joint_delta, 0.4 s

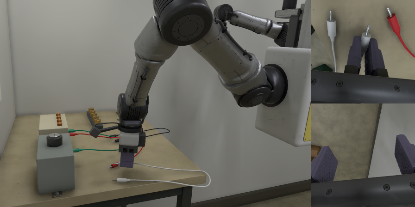R joints 115 8 -84 78 -69 96 -32, 504 59 358, 7 12 -99, 96 27 9, 94. L joints 38 131 -86 131 -92 40 -103, 124 576 38, 2 5 -100, 96 -29 0, 11. Torso joints 221. Base. Camera -586 781 405, 90 -36 -24, -36 -93 5

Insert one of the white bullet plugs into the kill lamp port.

R500500500500500500500500 L480468633424614595498490
